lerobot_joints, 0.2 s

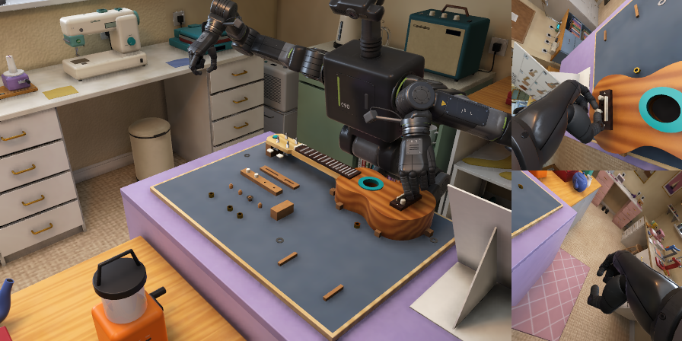R joints 121 81 -73 114 -91 92 -148, 425 -386 181, 0 0 -100, 100 0 0, 10, tips 18 29 107, 18 65 107, 6 44 74, -10 40 66, -22 39 59. L joints 110 80 -77 125 66 -107 61, 402 419 92, -15 18 -97, -86 -50 4, 1, tips 17 -35 106, 19 -56 108, 6 -45 63, -10 -43 56, -22 -42 51. Torso joints 167. Base. Camera 1245 870 686, -55 -66 -51, -77 64 -1
{"right_j1.pos": 121.5, "right_j2.pos": 81.4, "right_j3.pos": -73.2, "right_j4.pos": 113.8, "right_j5.pos": -91.5, "right_j6.pos": 92.0, "right_j7.pos": -148.1, "right_grip.pos": 10, "right_thumb_x.pos": 17.6, "right_thumb_y.pos": 29.4, "right_thumb_z.pos": 106.6, "right_index_x.pos": 17.5, "right_index_y.pos": 65.0, "right_index_z.pos": 107.4, "right_middle_x.pos": 6.5, "right_middle_y.pos": 43.6, "right_middle_z.pos": 73.8, "right_ring_x.pos": -10.0, "right_ring_y.pos": 40.0, "right_ring_z.pos": 65.8, "right_little_x.pos": -21.5, "right_little_y.pos": 39.4, "right_little_z.pos": 59.3, "left_j1.pos": 109.9, "left_j2.pos": 80.2, "left_j3.pos": -77.1, "left_j4.pos": 125.2, "left_j5.pos": 66.0, "left_j6.pos": -107.1, "left_j7.pos": 61.2, "left_grip.pos": 1, "left_thumb_x.pos": 17.0, "left_thumb_y.pos": -34.9, "left_thumb_z.pos": 106.5, "left_index_x.pos": 18.5, "left_index_y.pos": -55.7, "left_index_z.pos": 108.4, "left_middle_x.pos": 6.4, "left_middle_y.pos": -45.1, "left_middle_z.pos": 62.7, "left_ring_x.pos": -9.8, "left_ring_y.pos": -43.2, "left_ring_z.pos": 56.2, "left_little_x.pos": -21.8, "left_little_y.pos": -41.8, "left_little_z.pos": 50.8, "t1.pos": 166.5, "forward.pos": 0.0, "left.pos": 0.0, "turn_left.pos": 0.0}

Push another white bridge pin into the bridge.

{"right_j1.pos": 121.5, "right_j2.pos": 81.4, "right_j3.pos": -73.2, "right_j4.pos": 113.8, "right_j5.pos": -91.5, "right_j6.pos": 92.0, "right_j7.pos": -148.1, "right_grip.pos": 11, "right_thumb_x.pos": 17.7, "right_thumb_y.pos": 28.9, "right_thumb_z.pos": 106.0, "right_index_x.pos": 17.4, "right_index_y.pos": 64.8, "right_index_z.pos": 107.4, "right_middle_x.pos": 6.5, "right_middle_y.pos": 43.8, "right_middle_z.pos": 73.4, "right_ring_x.pos": -10.0, "right_ring_y.pos": 39.9, "right_ring_z.pos": 65.7, "right_little_x.pos": -21.2, "right_little_y.pos": 39.4, "right_little_z.pos": 58.6, "left_j1.pos": 109.7, "left_j2.pos": 80.5, "left_j3.pos": -77.2, "left_j4.pos": 125.2, "left_j5.pos": 65.7, "left_j6.pos": -106.7, "left_j7.pos": 60.9, "left_grip.pos": 0, "left_thumb_x.pos": 17.7, "left_thumb_y.pos": -40.6, "left_thumb_z.pos": 104.2, "left_index_x.pos": 19.7, "left_index_y.pos": -49.6, "left_index_z.pos": 105.1, "left_middle_x.pos": 6.3, "left_middle_y.pos": -45.4, "left_middle_z.pos": 63.5, "left_ring_x.pos": -10.3, "left_ring_y.pos": -42.6, "left_ring_z.pos": 56.5, "left_little_x.pos": -21.5, "left_little_y.pos": -42.0, "left_little_z.pos": 51.4, "t1.pos": 166.5, "forward.pos": 0.2, "left.pos": 0.0, "turn_left.pos": 0.0}
